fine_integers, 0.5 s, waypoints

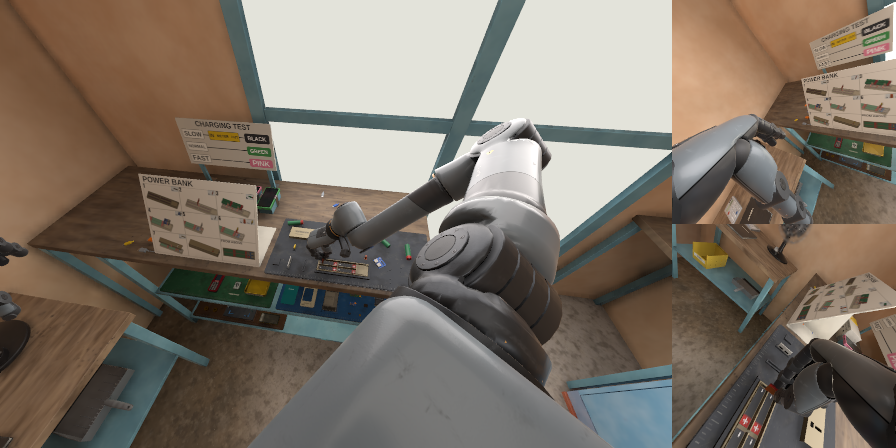R 437 -314 935, -4 -12 -99, 80 59 -10, 0, tips 17 40 123, 24 54 125, 6 54 124, -13 41 58. L 538 176 1288, 0 0 -100, -100 0 0, 96, tips 17 13 122, 29 -106 123, 6 -107 125, -18 -107 121. Base. Head -44 49. Camera 106 -54 1579, 47 -46 -75, -70 -72 0
43741,-31387,93463,14039,27808,-1973,0,1687,4010,12309,2410,5404,12499,560,5387,12395,-1336,4110,5849,53783,17646,128818,22200,-22206,0,9600,1694,1266,12196,2906,-10598,12349,560,-10690,12459,-1799,-10701,12099,0,0,0,-7735,8541

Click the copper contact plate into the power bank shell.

40134,-34556,90333,14023,27690,-3265,0,1877,5349,11803,2314,4542,12178,560,4774,12109,-1332,4190,5735,53792,17610,128840,22207,-22212,-2,9600,1694,1266,12196,2906,-10598,12349,560,-10690,12459,-1799,-10701,12099,-26,0,-3,-7731,8540
